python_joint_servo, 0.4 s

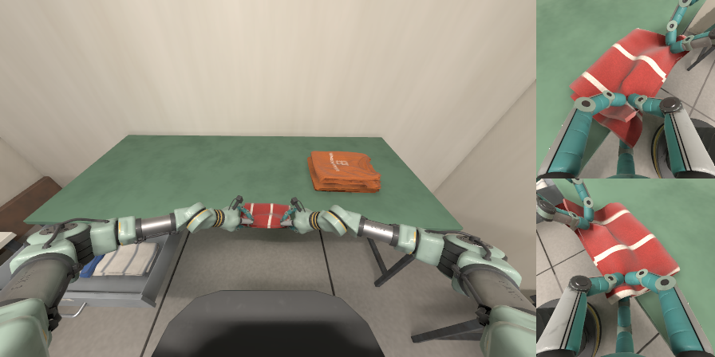R joints 52 41 -82 102 -142 35 -55, 535 -67 843, 44 61 -65, 51 -77 -38, 5, tips 0 -11 143, 9 2 142, -10 3 143. L joints 59 42 -91 99 -138 29 -51, 543 78 842, 44 -61 -66, -51 -77 38, 6, tips 0 12 143, 10 -3 142, -10 -5 143. Torso joints 421. Base. Head 0 42. Camera 110 0 1463, 74 0 -67, 0 -100 0
right.servo_j([0.909, 0.723, -1.430, 1.776, -2.472, 0.615, -0.953])
right.gripper.move(0.005)
right.move_thumb(0.000, -0.011, 0.143)
right.move_index(0.009, 0.002, 0.142)
right.move_middle(-0.010, 0.003, 0.143)
left.servo_j([1.026, 0.739, -1.587, 1.736, -2.401, 0.497, -0.885])
left.gripper.move(0.006)
left.move_thumb(0.000, 0.012, 0.143)
left.move_index(0.010, -0.003, 0.142)
left.move_middle(-0.010, -0.005, 0.143)
torso.move(0.421)
base.move(0.000, 0.000, 0.000)
head.move(0.001, 0.733)

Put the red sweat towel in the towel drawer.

right.servo_j([0.831, 0.745, -1.404, 1.789, -2.499, 0.532, -0.947])
right.gripper.move(0.023)
right.move_thumb(0.000, 0.011, 0.127)
right.move_index(-0.020, -0.012, 0.116)
right.move_middle(0.020, -0.011, 0.116)
left.servo_j([0.941, 0.766, -1.551, 1.751, -2.444, 0.419, -0.880])
left.gripper.move(0.024)
left.move_thumb(0.000, -0.013, 0.126)
left.move_index(-0.020, 0.012, 0.116)
left.move_middle(0.021, 0.012, 0.116)
